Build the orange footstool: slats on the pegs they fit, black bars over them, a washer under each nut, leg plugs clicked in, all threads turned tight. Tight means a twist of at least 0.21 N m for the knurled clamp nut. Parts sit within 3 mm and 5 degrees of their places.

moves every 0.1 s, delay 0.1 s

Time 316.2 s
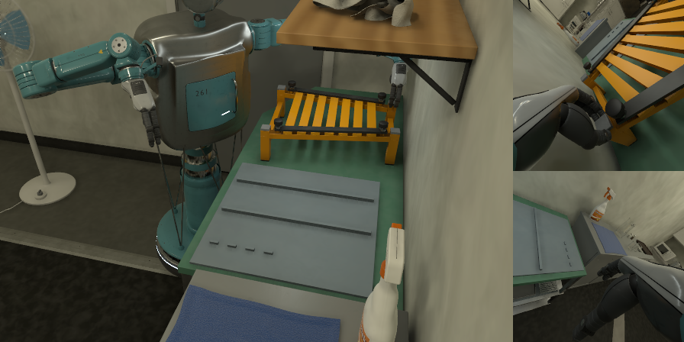C534 R430645517500600500539500408096t515490624i524599625m506603625e349617542 L623678626500600500518500598025t515473624i523434625m507433625e572627688

R541505496t500513501i500488500m500488500 L500496500i500500499m499500500
R548507502i500489500m500488500 L500491500i500499500m500499500
R552508510t500505499i500489500m500488500e549473477 L500485500t500501500i500499500
R551508519t500503498i500489500m501488500e552474481 L500476501500499500500t500504499i500496500m500496499
R547508528t500507499i500489500m501488500e553479485 L499470501500497500500t500506500i500495500m500495500
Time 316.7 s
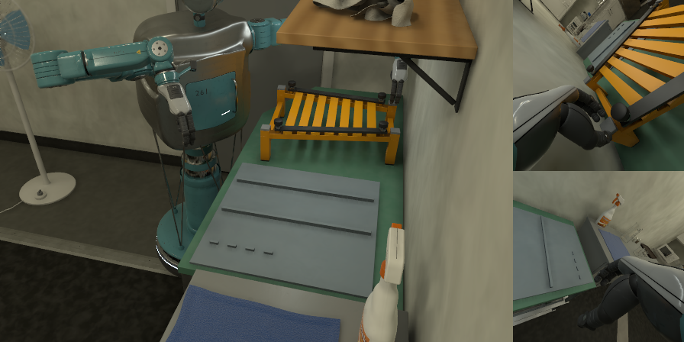C534 R452648519500600500539500408065t515504625i524582626m506586625e367607531 L623673626500600500518500598028t514475624i524432625m507432625e572626688

R543509534t500511500i500495500m500489500e554481490 L498475501500491500500t501504500
R539509537500497499500t500511500i500496500m500495500 L498485501500485500500
R532507533500491500500t500506500m500499500 L498493502500482500500i500499500
R524505525500485500500t500506499i500495499m500496499 L497497501500482500500
R517504517500482499500t500501500i500499500m500498500 L496499500500482500500
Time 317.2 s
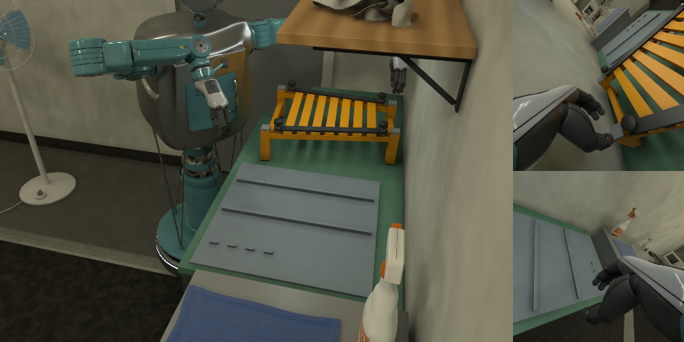C534 R474653537500600500549500413043t515516624i524573625m507575625e396597526 L622663627500600500492500600038t515480624i524427625m507427625e569625696

R513503513500481499500t500501500m500499500 L496500501500482500500
R511502512500481500500t500509499i499497499m500496499 L497500502499481500500
R511503512501480500500t500502500i500501500m500501500e499504499 L497500502499481501500
R511503511501480500500t500504500i500499500m500498500 L497500501500481501500
R511502511500481499500t500498501i501503501m500502501 L497500501500482500500
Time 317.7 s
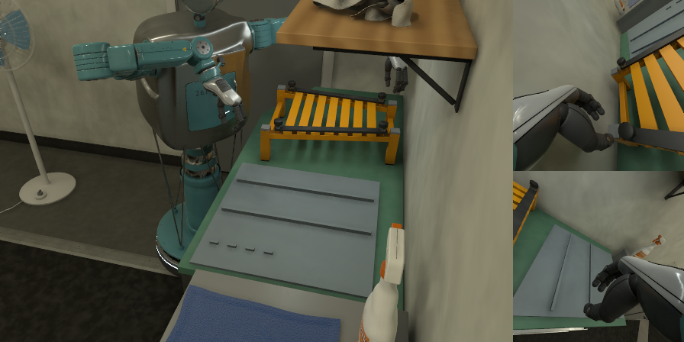C534 R481654544500600500577500436036t515521624i524572625m507572625e397600525 L620663628500600500458500591038t515480624i524427625m507427625e565626703

R511502511500481499500 L497500501500482500500
R511502511500481500500t500499500i500501500 L497500501500481500500
R510503510500481500500m500501500 L497500501500481500500
R510503510500481500500 L497500501500481500500
R510502510501481500500 L497500501500481500500
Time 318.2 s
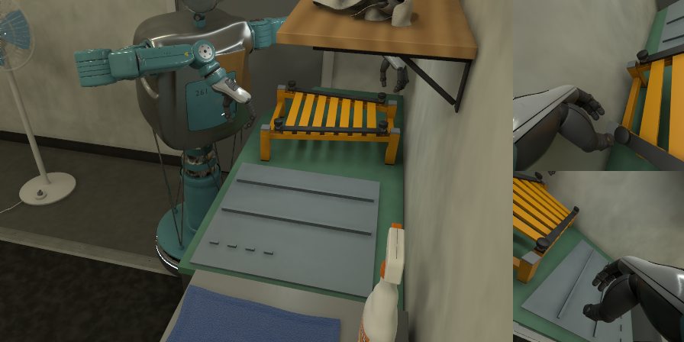C534 R486656550500600499595500467038t515520624i524573625m507573625e398604524 L619663628500600500429500571038t515480624i524427625m507427625e563627706

R510502510501481500500e504503499 L497500501500481500500
R509502510500481499500 L497500501500482500500
R509502510500481499500 L497499501500482500500
R510502510500481500500 L497499501500481500500
R510503510500481500500 L497500501500481500500
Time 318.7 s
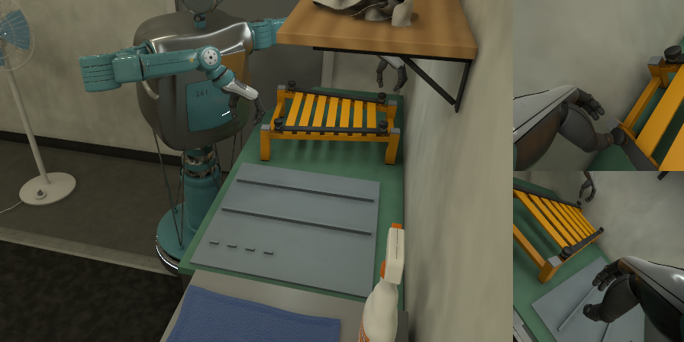C534 R491657556500600500600500503038t515520624i524573625m507573625e401606523 L617663629500600500409500542038t515480624i524427625m507427625e564627705

R510503510500481500500 L497501501500482500500
R510502510500481500500 L497500501500482500500
R510502510500481500500 L497500500500481501500
R509503510500481500500 L497500501500481501500
R509503509500481500500e515507500 L497500501500481500500
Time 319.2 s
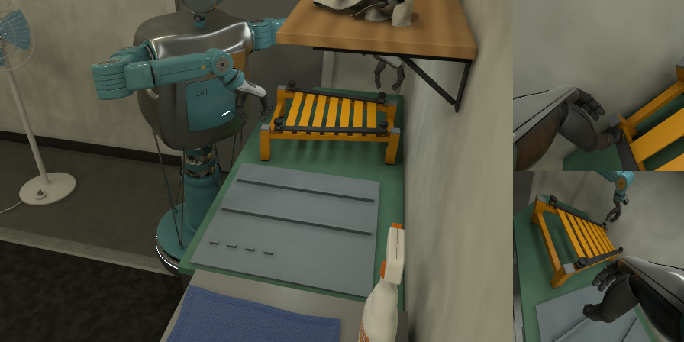C534 R497658561500600500593500538038t515520624i524573625m507573625e409611522 L615663629500600500400500508038t515480624i524427625m507427625e567626701

R510502510500481500500 L497499501500482500500
R510502510500481500500 L497500501501482500500
R510503510500481500500e511507499 L497501501501482500500e506495487
R510503509500481500500e521510503 L497500500500484500500
R510502510500481500500 L498499501500486500500
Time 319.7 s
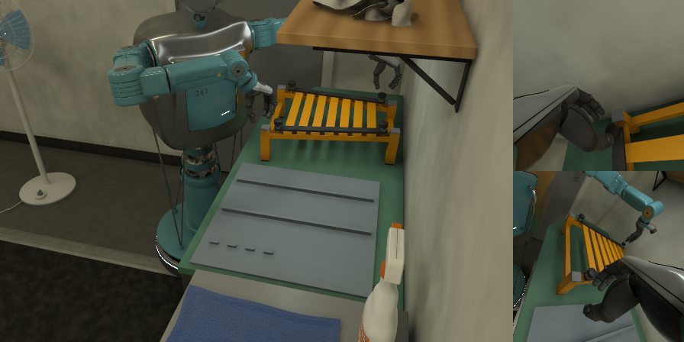C534 R502659566500600500574500568038t515520624i524573625m507573625e419616523 L614663630500600499403500475038t515480624i524427625m507427625e570624694

R510502511500481500500 L499503501501489500500
R510502510500481500500 L499505500500492500500
R509503510500481500500 L499507500500495500500
R509503510500481500500 L499508500
R510502510500481500500 L500506500
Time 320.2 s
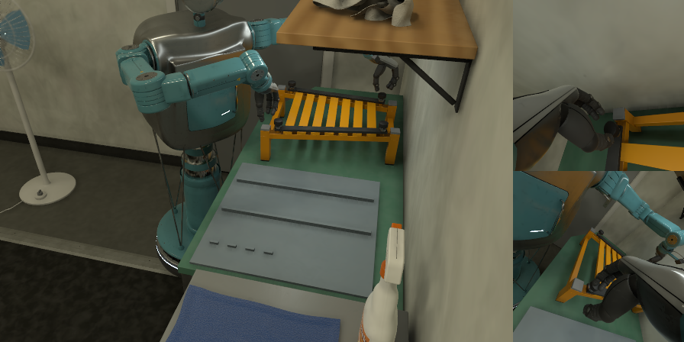C534 R507661572500600500545500589038t515520624i524573625m507573625e432621527 L613666630500600500407500462038t515480624i524427625m507427625e571625691

R510502510500481500500e527502513 L500503500
R510503510500481500500 L500502500
R510502510499481500500
R510502510499481500500
R509502510500482500500
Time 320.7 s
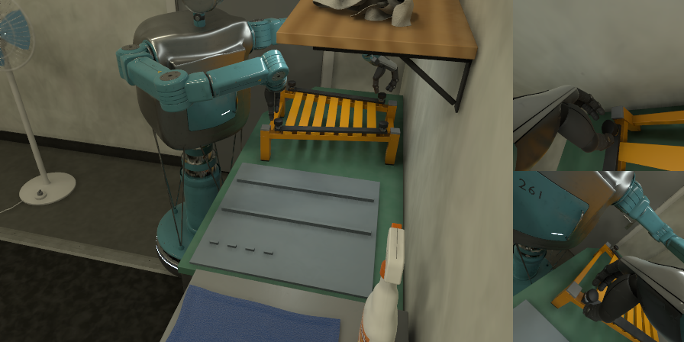C534 R512662577500600500510500599038t515520624i524573625m507573625e446623535 L613667630500600500407500463038t515480624i524427625m507427625e571625691

R505502506500489500500
R502501502
hold
hold
R503501503500494500500
R506502506500488500500e514494513
